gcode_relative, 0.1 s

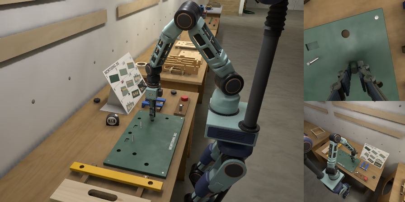R 404 -45 897, 0 0 -100, 0 -100 0, 18. Base. Camera 92 1099 1615, 24 -85 -47, -96 -28 2

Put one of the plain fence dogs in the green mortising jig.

G91 G1 X0.0 Y0.0 Z0.0 A0.0 B0.0 C0.0 S36.2
